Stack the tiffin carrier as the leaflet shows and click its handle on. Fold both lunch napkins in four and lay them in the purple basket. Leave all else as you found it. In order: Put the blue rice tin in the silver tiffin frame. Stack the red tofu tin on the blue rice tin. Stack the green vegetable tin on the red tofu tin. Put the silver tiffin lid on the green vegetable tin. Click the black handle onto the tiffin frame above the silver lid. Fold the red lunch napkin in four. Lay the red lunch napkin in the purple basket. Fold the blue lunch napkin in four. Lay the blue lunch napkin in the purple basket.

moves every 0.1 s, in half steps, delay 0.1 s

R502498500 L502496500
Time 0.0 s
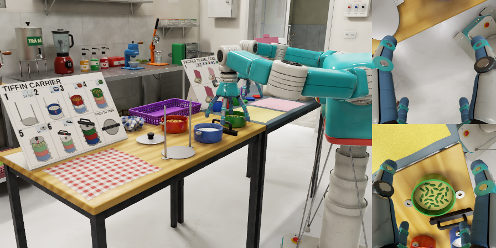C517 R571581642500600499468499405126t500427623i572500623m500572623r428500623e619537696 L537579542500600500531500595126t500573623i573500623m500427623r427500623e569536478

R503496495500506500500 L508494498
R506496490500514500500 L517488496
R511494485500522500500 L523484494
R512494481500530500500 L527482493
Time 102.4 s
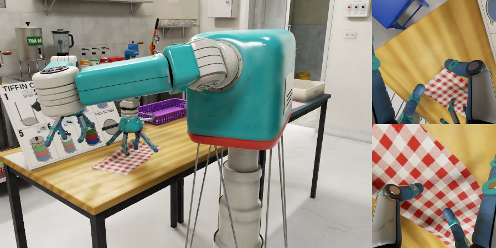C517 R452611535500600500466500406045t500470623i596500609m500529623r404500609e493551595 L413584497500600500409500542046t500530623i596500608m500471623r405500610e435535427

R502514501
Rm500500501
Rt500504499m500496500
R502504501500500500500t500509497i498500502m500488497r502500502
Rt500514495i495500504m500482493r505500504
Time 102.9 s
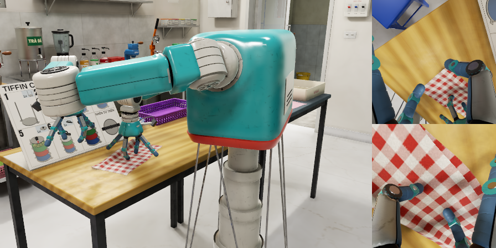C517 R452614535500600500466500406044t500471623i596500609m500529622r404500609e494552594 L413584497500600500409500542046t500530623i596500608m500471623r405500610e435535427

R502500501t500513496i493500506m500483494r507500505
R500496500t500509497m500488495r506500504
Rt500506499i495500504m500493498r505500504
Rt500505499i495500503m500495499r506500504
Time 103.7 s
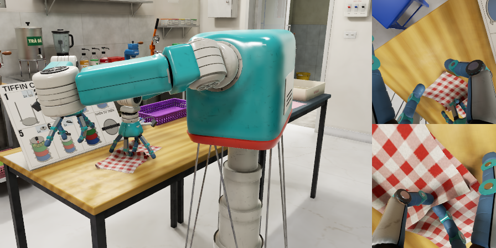C517 R452614535500600500466500406002t500491618i585500617m500506616r416500618e494553594 L413584497500600500409500542046t500530623i596500608m500471623r405500610e435535427

Rt500507498i496500502m500492497r504500502
Rt500507498i497500502m500491497r504500502
Rt500507497i496500502
Rt500508497i497500501m500490495
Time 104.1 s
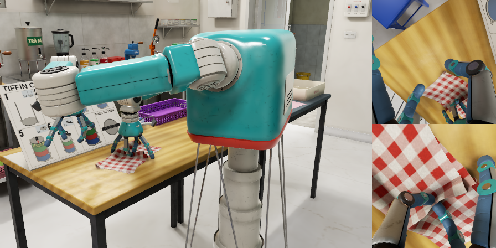C517 R452614535500600500466500406000t500493619i580500620m500505618r422500621e494553594 L413584497500600500409500542046t500530623i596500608m500471623r405500610e435535427

Ri499500500m500489494
Rt500508496i499500500
Rt500508495i498500501
hold
hold
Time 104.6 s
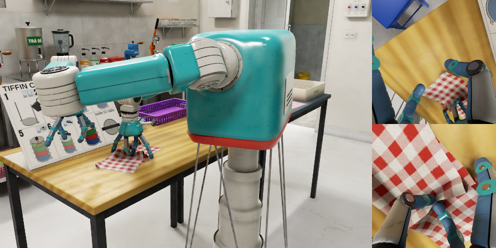C517 R452613535500600500466500406000t500493620i576500622m500506619r424500622e494552594 L413584497500600500409500542046t500530623i596500608m500471623r405500610e435535427

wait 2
R502498500
R502474500
R502446500
R501422498m500488493
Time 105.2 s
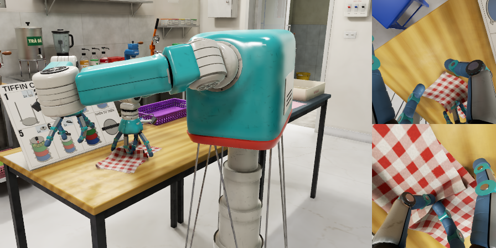C517 R452610535500600500466500406000t500493620i575500622m500506619r424500622e493552595 L413584497500600500409500542046t500530623i596500608m500471623r405500610e435535427

R501412498
R502408500
R502408501
R504408509
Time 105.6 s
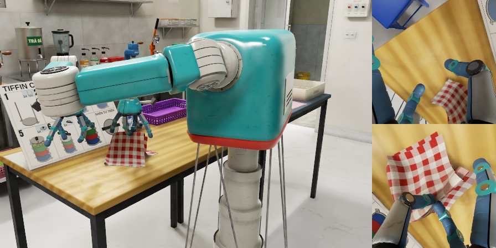C517 R452591535500600500466500406000t500493620i575500622m500505619r424500622e491543597 L413584497500600500409500542046t500530623i596500608m500471623r405500610e435535427

R508414525500502500500t500509495
R516432550500504500500e508450549
R522454573500504500500e523448575
R528470588500506500500
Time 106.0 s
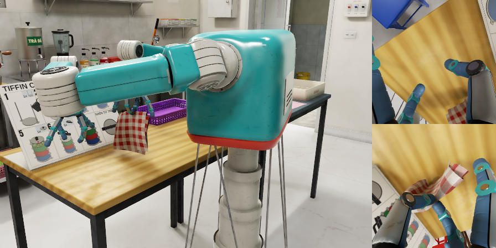C517 R454575543500600500465500406000t500493621i575500622m500506620r424500622e491533603 L413584497500600500409500542046t500530623i596500608m500471623r405500610e435535427

R529480592500506500500
R529486594500506500500
R529486594500506498500
R527486594500506498500
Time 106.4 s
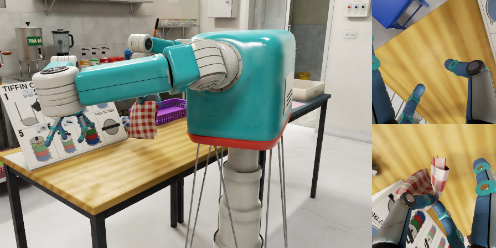C517 R460571564499600500461499408000t500493621i575500622m500506620r424500622e500529621 L413584497500600500409500542046t500530623i596500608m500471623r405500610e435535427

R527486594502506500500
R529484594502506500500
R529484594500506500500
R529486592500506500500
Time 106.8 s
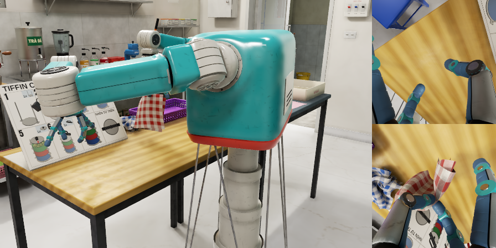C517 R466569584500600500456500410000t500493621i575500622m500506620r424500622e513527635 L413584497500600500409500542046t500530623i596500608m500471623r405500610e435535427

R529486592500506500500
R529486592500506500500
R527484594502506500500
R527486594502506500500
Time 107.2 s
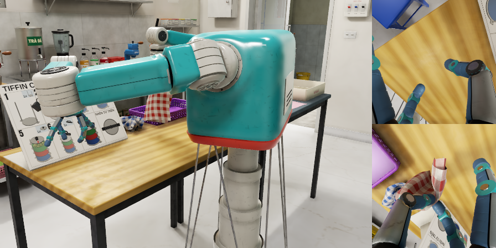C517 R472566605499600500452499412000t500493621i575500622m500506620r424500622e529525645 L413584497500600500409500542046t500530623i596500608m500471623r405500610e435535427

R529486594500506498500
R529488594500506498500e567478521
R527490594500506500500
R527492592500506500500
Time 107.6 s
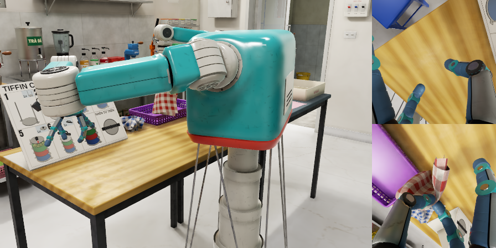C517 R477564626500600500448500414000t500493621i575500622m500506620r424500622e543521650 L413584497500600500409500542046t500530623i596500608m500471623r405500610e435535427

R529494594500506500500
R529496594502506500500
R529498594502506500500
R527498592500506500500
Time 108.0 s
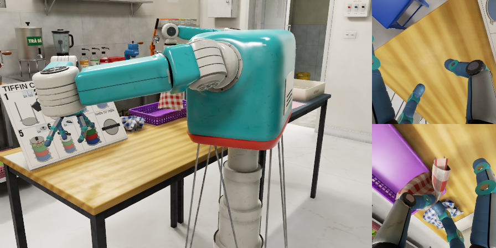C517 R483563647500600500445500417000t500493621i575500622m500506620r424500622e554518652 L413584497500600500409500542046t500530623i596500608m500471623r405500610e435535427

R527496594500506502500
R529496594502506501500
R529496594502506500500
R527498594500506500500
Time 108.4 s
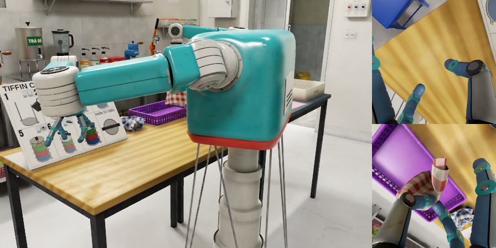C517 R489563668500600500441500419000t500493621i575500622m500506620r424500622e560517653 L413584497500600500409500542046t500530623i596500608m500471623r405500610e435535427

R527498592500506500500
R529498592500506500500
R528496590500506500500
R523496577502506500500
